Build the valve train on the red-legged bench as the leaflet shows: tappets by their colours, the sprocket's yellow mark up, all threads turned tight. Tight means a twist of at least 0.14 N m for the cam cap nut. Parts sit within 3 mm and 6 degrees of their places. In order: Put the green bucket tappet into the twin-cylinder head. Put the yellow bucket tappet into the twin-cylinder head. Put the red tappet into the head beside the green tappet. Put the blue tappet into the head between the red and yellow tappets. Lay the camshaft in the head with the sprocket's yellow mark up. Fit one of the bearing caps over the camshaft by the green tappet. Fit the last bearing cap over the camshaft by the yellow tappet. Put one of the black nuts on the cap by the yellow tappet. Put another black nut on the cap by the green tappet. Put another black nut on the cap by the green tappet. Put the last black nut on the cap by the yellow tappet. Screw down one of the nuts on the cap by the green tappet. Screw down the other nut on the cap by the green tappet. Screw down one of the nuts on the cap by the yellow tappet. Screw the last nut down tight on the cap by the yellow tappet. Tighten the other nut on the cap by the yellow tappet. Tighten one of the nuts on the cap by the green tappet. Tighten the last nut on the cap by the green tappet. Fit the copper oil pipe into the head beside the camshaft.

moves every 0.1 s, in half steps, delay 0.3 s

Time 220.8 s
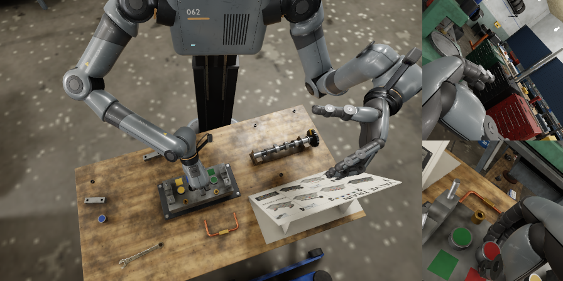C564 R495732309506600500529498404022t516525623i525564625m506563624r486543556e408653365 L559605295401504485485491598096t517513622i529394623m506393625r482393621e600673383

Ri500501500m500501500
Rt500498500i500502500m500502500
Rt500498500i500502500m500502500
Rt500495500i500505500m500505500
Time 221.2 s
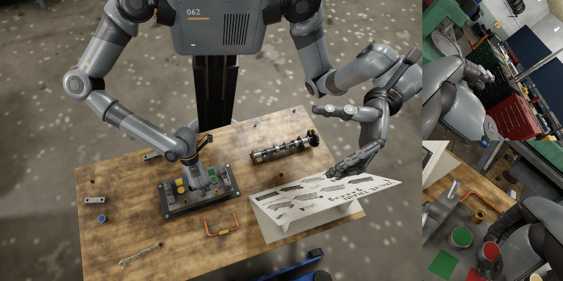C564 R496732308506600500529498404024t516523624i525565625m506564624r486543556e408653365 L559605295401504485485491598096t517513622i529394623m506393625r482393621e600673383

Rt500493500i501508500m500508500r500499504
Rt501493500r500497506
Ri500504500r500499506
R500498500r500499505
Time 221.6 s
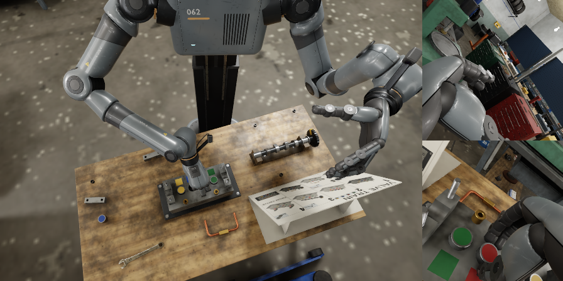C564 R496732308506600500529498404034t516520624i526570625m506569624r486543557e408653365 L559605295401504485485491598096t517513622i529394623m506393625r482393621e600673383

R500478500i500499499r500499505
R500456500t500502500
R500460500t500504500e489468484
Rt500505500e496456465
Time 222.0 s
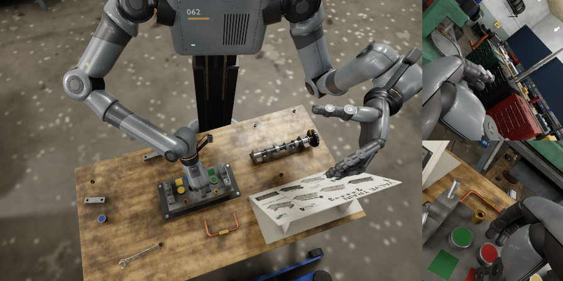C564 R496730308506600500529498404042t517515623i526574625m506573624r487541564e407652365 L559605295401504485485491598096t517513622i529394623m506393625r482393621e600673383

R498498500e504448454
Re509444453
Re515442452
Re518444455
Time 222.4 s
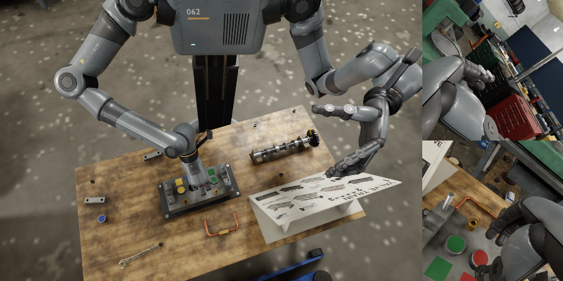C564 R496725309507600500529498404038t517519624i526573624m506573624r487540566e406646361 L558605295401504485485491598096t517513622i529394623m506393625r482393621e600673383

R498500502e522442455
Re528446458
Re532444459
R487488496500502500500t500496500i500505500m500505500e518438471
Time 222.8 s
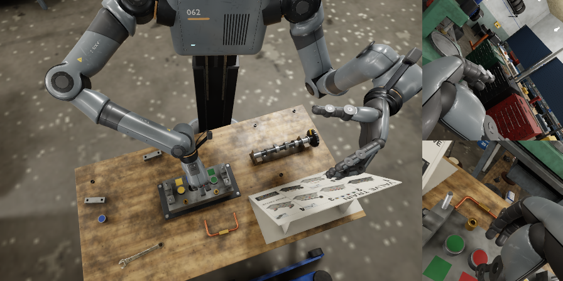C564 R496725308507600500529498404037t517520624i526573624m506573624r487540566e409635351 L559605295401504485485491598096t517513622i529394623m506393625r482393621e600673383

R454460486e486434499
R420442479502504502500
R393448472502508502500
R380464468502510502500
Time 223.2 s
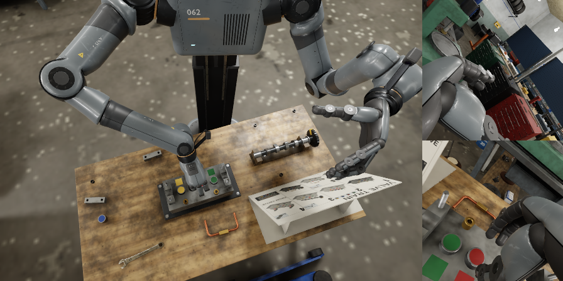C564 R492722307507600499528497404042t517517624i526577624m506577624r487540566e412619344 L559605295401504485485491598096t517513622i529394623m506393625r482393621e600673383

R376478465502510502500
R375488461502510502500
R377496463501510504500
R378502466501510504500e482472529
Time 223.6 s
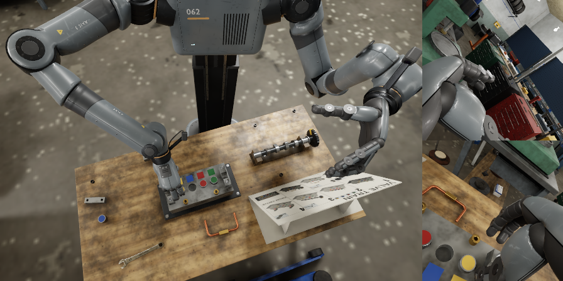C564 R467713301506600499522498402045t517516623i526578624m506578624r487540566e400606355 L558605295401504485485491598096t517513622i529394623m506393625r482393621e600673383

R376506465502510502500e491476519
R375514463502510502500e499482506
R377522463499510504500e510484490
R378532466499510504500e526488468
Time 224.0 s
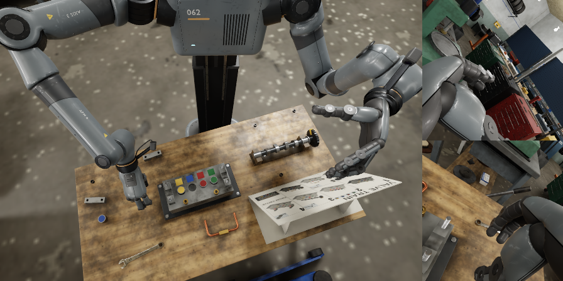C564 R444713294503600500516499401045t517516623i526578624m506578624r487540566e396601361 L559605295401504485485491598096t517513622i529394623m506393625r482393621e600673383

R382540466501510504500
R386548467501510504500
R400560470500508502500
R421570477500506502500e519574473
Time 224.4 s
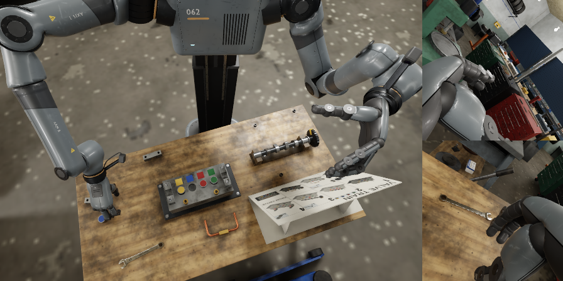C564 R414720286502600500508500400045t517516623i526578624m506578624r487540566e401598355 L558605295401504485485491598096t517513622i529394623m506393625r482393621e600673383

R450568487
R472554497
R492528501
hold
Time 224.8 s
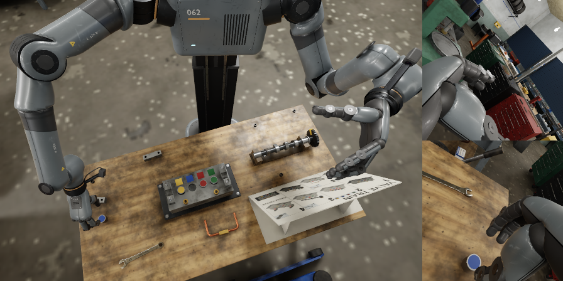C564 R397733280501600500504500400045t517516623i526578624m506578624r487540566e408611347 L559605295401504485485491598096t517513622i529394623m506393625r482393621e600673383

R500500500
hold
hold
hold
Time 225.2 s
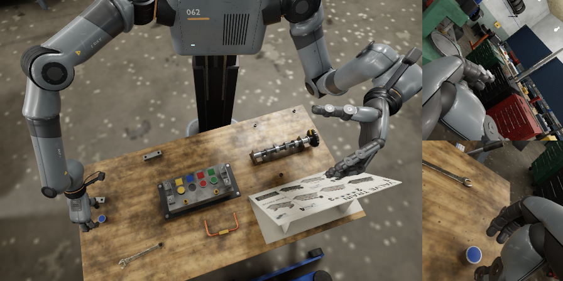C564 R396736280500600500503500400045t517516623i526578624m506578624r487540566e408615347 L559605295401504485485491598096t517513622i529394623m506393625r482393621e600673383

hold
R500500502
hold
hold
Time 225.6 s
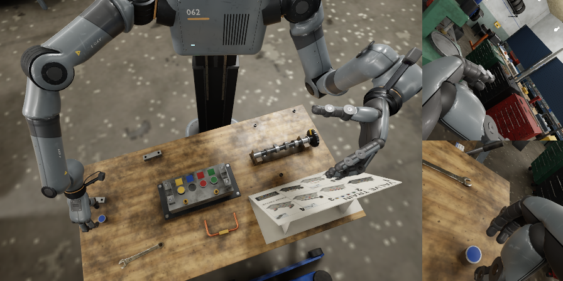C564 R396737280500600500503500400045t517516623i526578624m506578624r487540566e408615347 L558605295401504485485491598096t517513622i529394623m506393625r482393621e600673383

hold
R503520494
R508540489
R510548490
R508542489
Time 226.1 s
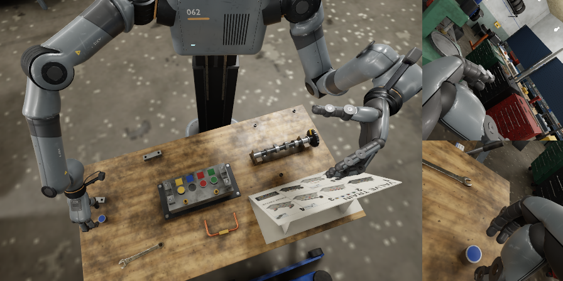C564 R396738280500600500503500400045t517516623i526578624m506578624r487540566e408617347 L558605295401504485485491598096t517513622i529394623m506393625r482393621e600673383

R505536495
R502528498
R500516500
R500506500
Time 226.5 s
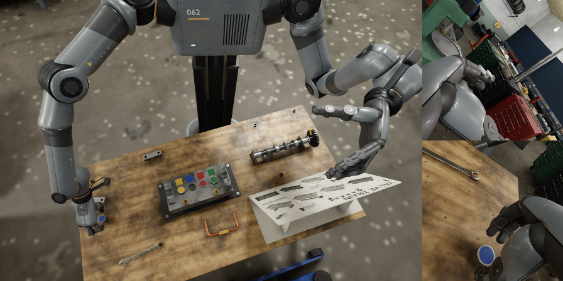C564 R398746278500600500503500400045t517516623i526578624m506578624r487540566e412625345 L559605295401504485485491598096t517513622i529394623m506393625r482393621e600673383

hold
Rt500504500i500498500m500498500
Rt500506500i500496500m500496500
Rm500496500
Rt500504500i500496500m500496500
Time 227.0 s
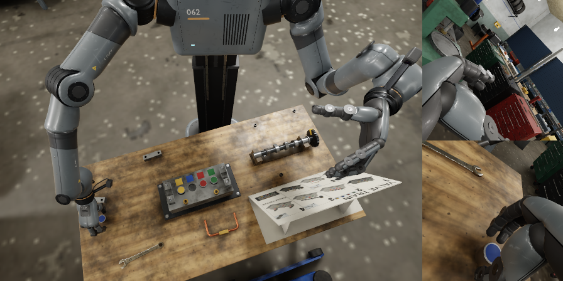C564 R398750278500600500503500400045t517517624i526578624m506578624r487540566e414629345 L559605295401504485485491598096t517513622i529394623m506393625r482393621e600673383

Rt500504500i500496500m500496500
Ri500496500m500496500
Rt499504500i500496500m500496500
Rt499504500i500497500m500496500
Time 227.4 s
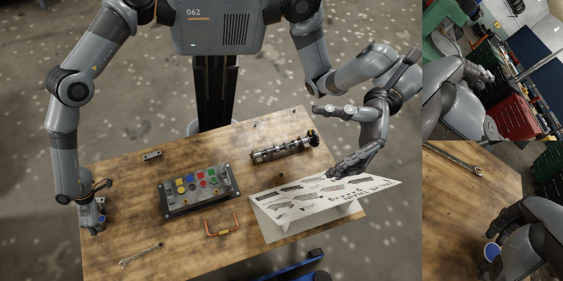C564 R398750278500600500503500400034t517522624i526573624m506573624r487540566e414629345 L559605295401504485485491598096t517513622i529394623m506393625r482393621e600673383

Rt500504500i500496500m500496500
Rt500504500m500496500
Rt500499500i500496500m500501500
Rt500502499i500501500m500499500
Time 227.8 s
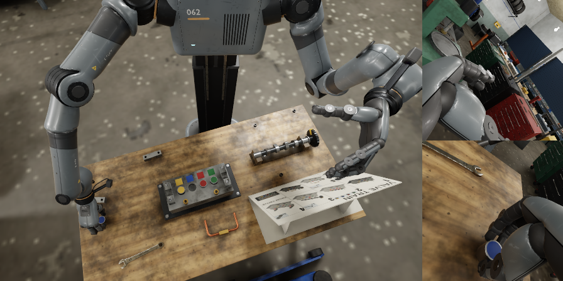C564 R398750278500600500503500400025t517526624i525568624m506569624r487540566e414629345 L559605295401504485485491598096t517513622i529394623m506393625r482393621e600673383

Rt501508498i500499500m500497499r500500499
Rt501513497i500497499m500494498r500500497
Rt501509498m500496498
R500492500i500495499m500495498r500500497
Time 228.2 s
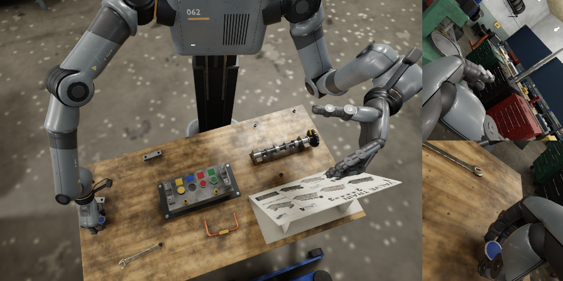C564 R398749278500600500503500400024t517527623i525568624m506568625r487540566e414629345 L559605295401504485485491598096t517513622i529394623m506393625r482393621e600673383

R500480500r500500497
R500466500t501508498
R500458502t501509498r500500497
R498470502r500500497
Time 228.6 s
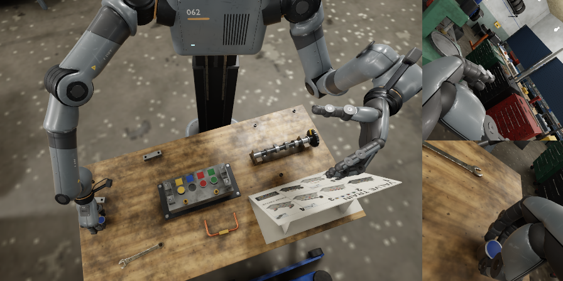C564 R398748278500600500503500400023t517528623i525567624m506568624r487540562e413627345 L558605295401504485485491598096t517513622i529394623m506393625r482393621e600673383

hold
R502500500t501510498i500495499m500494499r500501498
Rt501512497m500494498
Ri500494499r500501499
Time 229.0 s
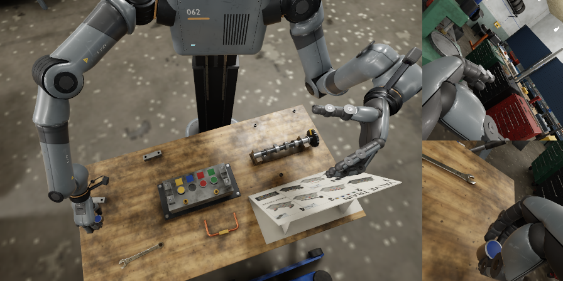C564 R397742278500600500503500400023t517528623i525567624m506568624r487540559e411621345 L559605295401504485485491598096t517513622i529394623m506393625r482393621e600673383

Rm500493498r500501499
R504486501r500501499
R509462504
R521436508500498500500
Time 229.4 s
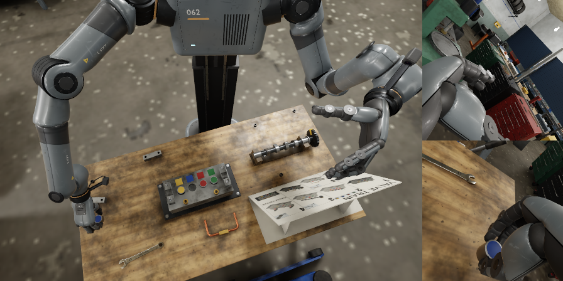C564 R397742278500600500503500400022t517528623i525567625m506567624r487541558e411621345 L558605295401504485485491598096t517513622i529394623m506393625r482393621e600673383

R538416513500496500500
R560408519500494500500
R577412526500492500500
R592424531500490500500
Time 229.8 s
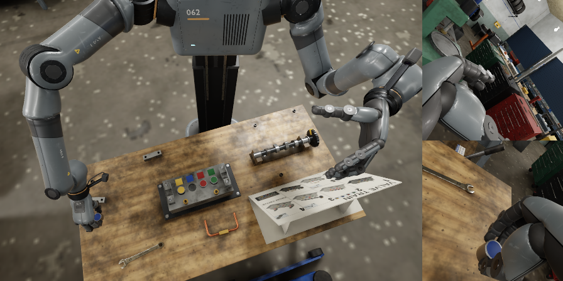C564 R402730279500600499505499400022t517528623i525567625m506567625r487542557e407608348 L558605295401504485485491598096t517513622i529394623m506393625r482393621e600673383

R603438535500488500500
R613452537500486500500
R617464538500486500500e479496527
R617476538502486500500e483516517
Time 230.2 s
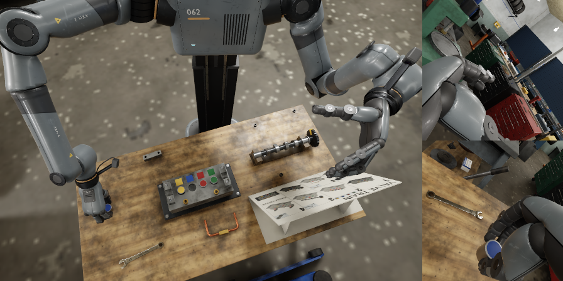C564 R421713285500600499511499401022t517528623i525567625m506567625r487542557e402593356 L559605295401504485485491598096t517513622i529394623m506393625r482393621e600673383

R619486538500484500500e494520501
R621496538500484498500
R620504536498484498500
R619518538498486500500
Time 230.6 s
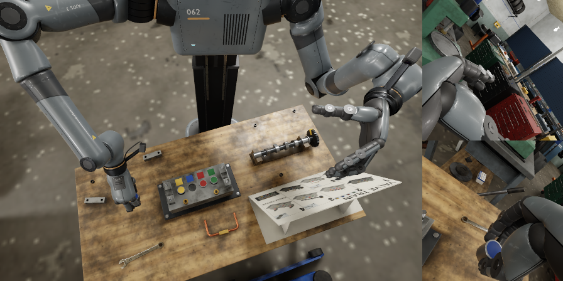C564 R446708293499600499522499402022t517528623i525567625m506567625r487542557e398595359 L558605295401504485485491598096t517513622i529394623m506393625r482393621e600673383

R617532538498486500500
R604548533500488500500
R590562529500490498500e552562448
R565566522498494498500
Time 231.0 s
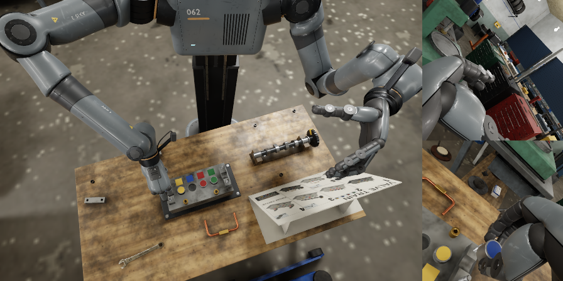C564 R471711301499600498532498405022t517528623i525567625m506567625r487542557e404602351 L559605295401504485485491598096t517513622i529394623m506393625r482393621e600673383

R536564513
R513544506
R504520503
R500504500500498500500
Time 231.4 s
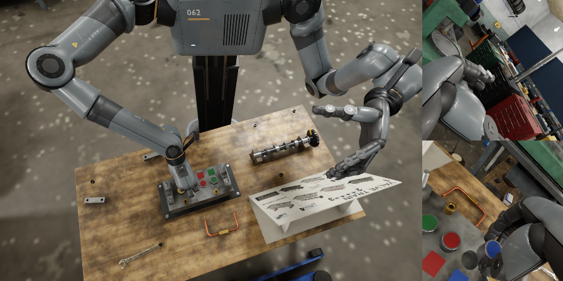C564 R486725306500600498537498407022t517528623i525567625m506567625r487542557e414616343 L559605295401504485485491598096t517513622i529394623m506393625r482393621e600673383

hold
hold
R498500502
R495502503502500498500
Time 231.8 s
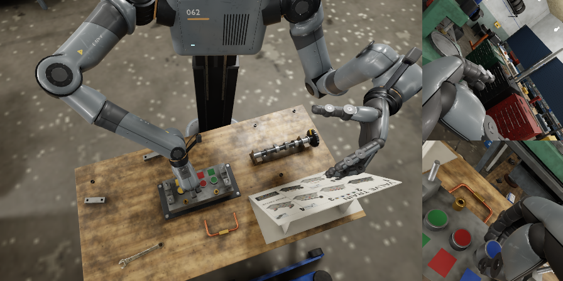C564 R486728306500600498538498407022t517528623i525567625m506567625r487542557e415618342 L558605295401504485485491598096t517513622i529394623m506393625r482393621e600673383

R495502503
hold
hold
hold
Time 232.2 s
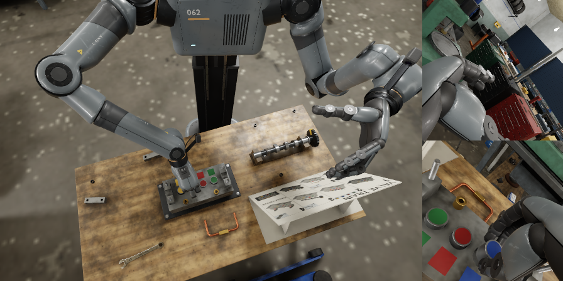C564 R486728306501600499538499407022t517528623i525567625m506567625r487542557e414618343 L559605295401504485485491598096t517513622i529394623m506393625r482393621e600673383

hold
Rt500512497i500494498r500501499
R500498500
hold
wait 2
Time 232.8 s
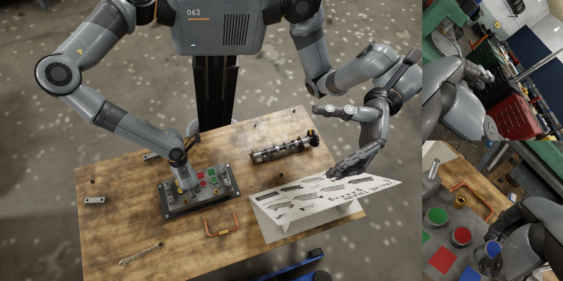C564 R486728306501600499538499407022t516528623i525567624m506567625r486543556e414618343 L559605295401504485485491598096t517513622i529394623m506393625r482393621e600673383

R502502500500500502500
R504506501501500504500
R502508500
R500508500
R500510502
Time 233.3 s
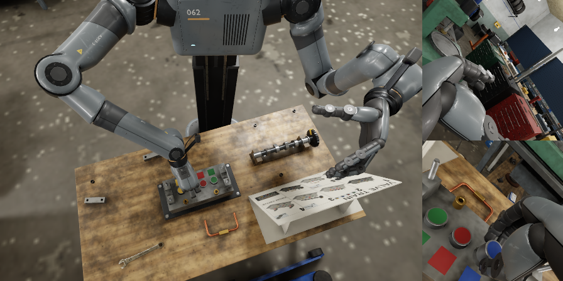C564 R486728306500600499538499407022t516528623i525567624m506567625r486543556e414618342 L559605295401504485485491598096t517513622i529394623m506393625r482393621e600673383

R500512502
R500508500
hold
hold
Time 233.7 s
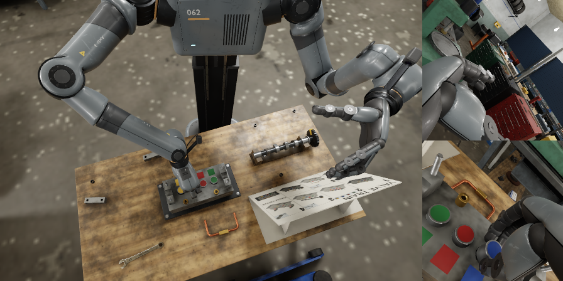C564 R486730306499600499538500407022t516528623i525567624m506567625r486543556e416620342 L559605295401504485485491598096t517513622i529394623m506393625r482393621e600673383

hold
R500502500
R500504500t501509498i500496499m500495498
Rt500503500i500499500m500498500
Rt500499500i500501500m500501500
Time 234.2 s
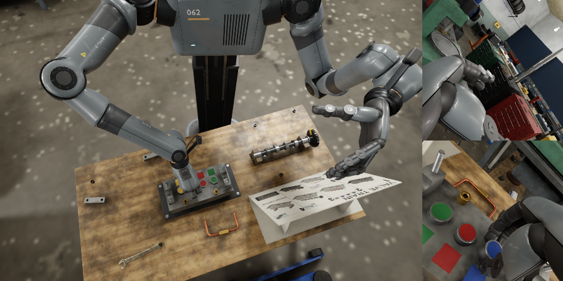C564 R486731306499600499538500407022t516528623i525567624m506567625r486543556e416620342 L559605295401504485485491598096t517513622i529394623m506393625r482393621e600673383

Rt500499500
Rt500498500i500502500m500502500
Rt500498500i500503500m500502500
Rt500494500i501506500m500505500r500499502
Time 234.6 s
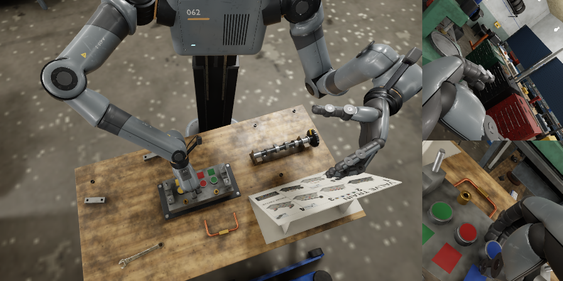C564 R486732306499600499538500407024t516527624i525567624m506568625r486543556e416620342 L559605295401504485485491598096t517513622i529394623m506393625r482393621e600673383

Rt501493500i501506500r500499505
Rt501495500r500499506
Rt501498500m500501500r500499505
Rr500499505
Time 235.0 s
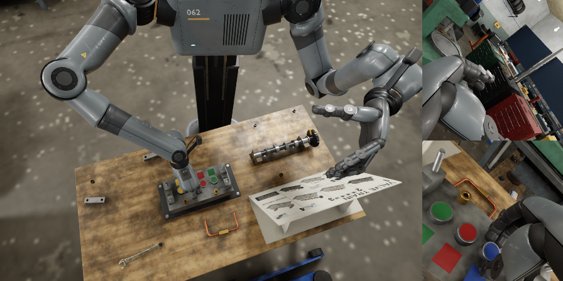C564 R486732306499600499538500407032t516523624i526572624m506572625r486542557e416620342 L559605295401504485485491598096t517513622i529394623m506393625r482393621e600673383

Rr500499504
Rr500499503
Rr500499502
hold
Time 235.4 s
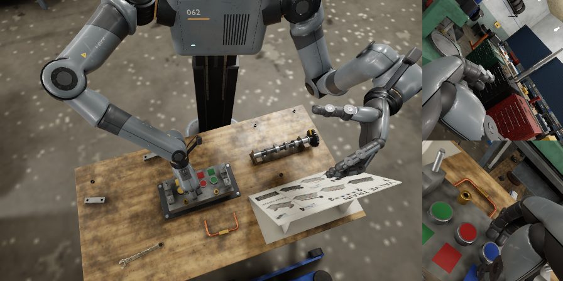C564 R486732306499600499538500407038t517520624i526575624m506574625r487541564e416620342 L559605295401504485485491598096t517513622i529394623m506393625r482393621e600673383

Rr500500501
R500496500
R500478500
R496454499i500499500
R479432494498502502500
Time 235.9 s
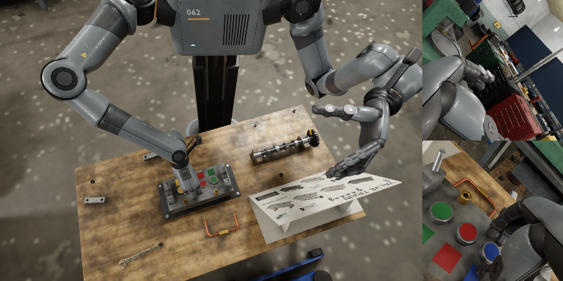C564 R486732306499600499538500407038t517519624i526575624m506574625r487540567e416620342 L559605295401504485485491598096t517513622i529394623m506393625r482393621e600673383

R457422488493502503500
R432426482489502502500
R411438476487502504500
R398452469483502503500
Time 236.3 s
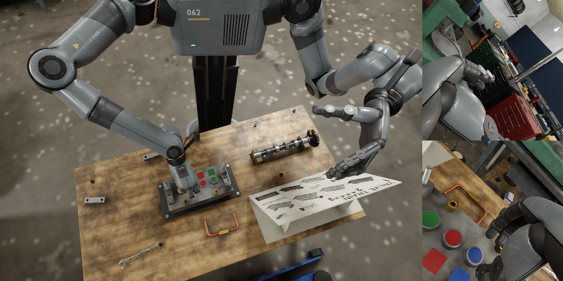C564 R482718305498600497537498407038t517519624i526574624m506574625r487540567e411610345 L559605295401504485485491598096t517513622i529394623m506393625r482393621e600673383

R396464467481502503500
R398476469481502505500
R406484471483502505500e456504565
R413492474485502503500e452532577
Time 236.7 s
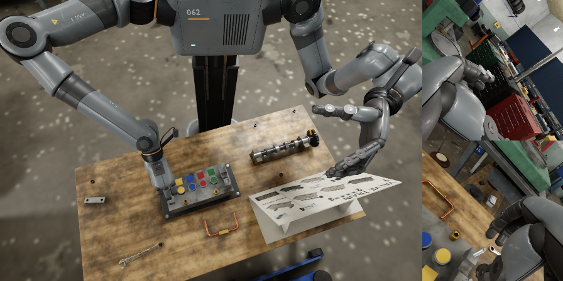C564 R461707298495599485536487407038t517519624i526574624m506574625r487540567e398601358 L558605295401504485485491598096t517513622i529394623m506393625r482393621e600673383

R417498475485502503500e455550579
R419502477485502503500e461554578
R421502476485502503500e471552570
R421508476486504501500e481552562 Le500504498
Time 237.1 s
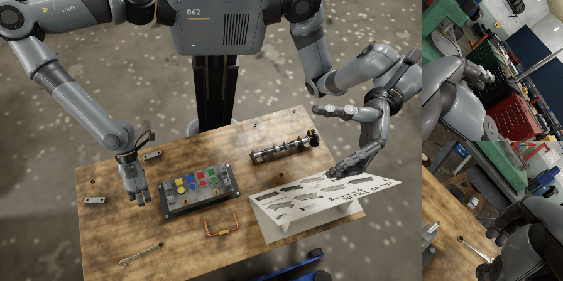C564 R442705292492596474535478409038t517520624i526574624m506574625r487540567e388606374 L559605295401504485485491598096t517513622i529394623m506393625r482393621e600673383

R427512477487502502500e487548550
R438516481489502502500e493544537
R457518488492502501500e498536522
R479512494e501520508
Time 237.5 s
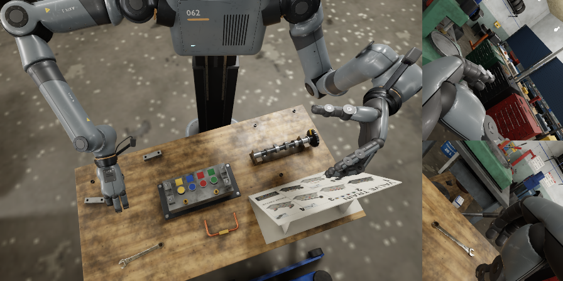C564 R425706287489593464535470411038t517520624i526574624m506574625r487540567e384616386 L559605295401504485485491598096t517513622i529394623m506393625r482393621e600673383

Re499504504
hold
hold
hold
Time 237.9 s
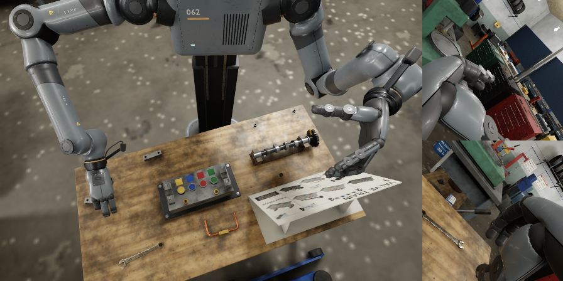C564 R419708285489591461534467412038t517520624i526574624m506574625r487540567e384621389 L558605295401504485485491598096t517513622i529394623m506393625r482393621e600673383

L500506498498498500500
L503520492496496499500
L508538487494494497500e497512530
L513556482491490494500e496516544
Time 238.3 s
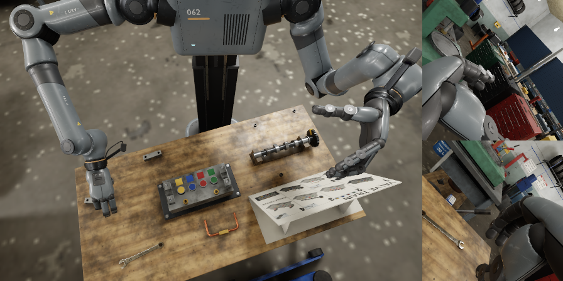C564 R419708285489591461534467412038t517520624i526574624m506574625r487540567e384621389 L559605295401504485484492598096t517513622i529394623m506393625r482393621e600673383

L520574481489486492500e490520555
L523594484486482489500e484524568
L525610486484480485500e479524582
L530628493485474481500e475520593
